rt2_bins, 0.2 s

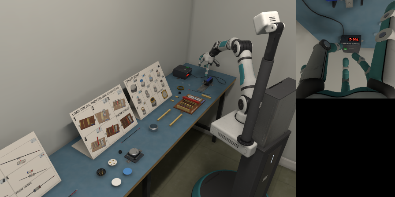R 740 -334 168, 57 -2 -82, 56 74 37, 36, tips 0 -26 147, 111 -36 131, 15 21 147, -15 21 146, -113 -36 129. Base. Camera -589 1282 1105, 67 -52 -53, -61 -80 1

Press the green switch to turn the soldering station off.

0 159 138 136 94 131 149 196 128 128 128 128 128 128 128 128 128 128 128 128 128 128 128 128 128 128
